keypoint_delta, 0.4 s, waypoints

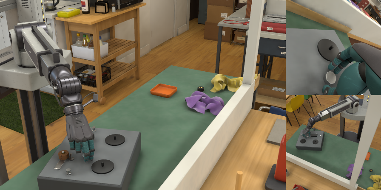R -195 676 980, 0 100 0, 40 0 -91, 34, tips 14 23 122, 24 72 123, 6 72 123, -8 30 75, -18 32 65. Base. Camera 777, 0 43 90, 100 1 0

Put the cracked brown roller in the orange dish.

R500493500497500507503500492t501495500i500505500m500505500r499501503l500500506 B500500500
